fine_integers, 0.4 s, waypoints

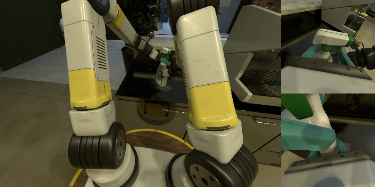R 701 -8 155, 66 39 -64, 51 -86 0, 57. L 696 -16 276, 41 -72 -55, -87 -50 1, 81. Camera -51 16 592, 76 14 -64, 18 -98 0
70057,-768,15531,-25631,-7105,-11982,5663,69571,-1582,27631,20917,-11993,11164,8120

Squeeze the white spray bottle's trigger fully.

70062,-759,15732,-25601,-7094,-12031,4655,69496,-1616,27714,20913,-11996,11164,4240
